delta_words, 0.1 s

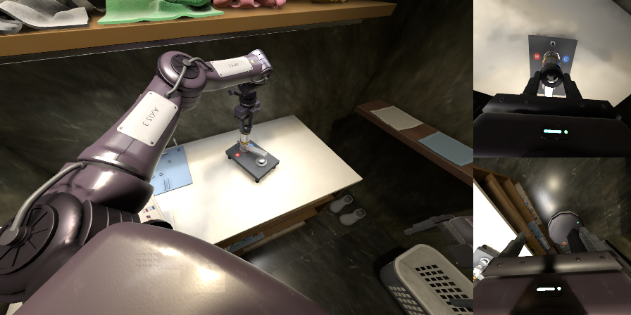R 407 390 42, 0 100 0, 3 0 -100, 110. L 43 473 578, 0 100 0, 73 0 68, 46. Base. Camera 683, 0 77 64, 100 0 0

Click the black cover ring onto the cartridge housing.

R right 0 tipaway 0 L left 2 down 1 close 10 B500500500
